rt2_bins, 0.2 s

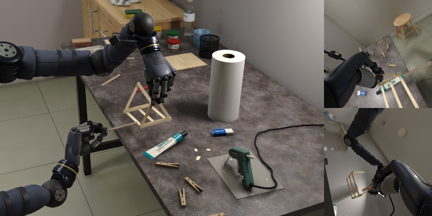R 456 239 101, 37 92 8, -64 19 74, 0, tips 15 40 124, 24 50 125, 6 50 125, -10 41 60, -21 40 54. L 544 380 173, 2 -4 -100, -91 40 -4, 0, tips 15 -37 124, 24 -49 125, 7 -51 125, -10 -43 56, -22 -42 51. Camera 1206 -573 789, -49 73 -49, 83 56 2

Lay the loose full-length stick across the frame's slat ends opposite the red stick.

0 136 150 126 128 129 124 255 128 128 128 128 128 128 128 128 128 128 128 128 128 128 129 128 128 128 128 128 128 255 128 128 128 128 128 128 128 128 128 128 128 128 128 128 128
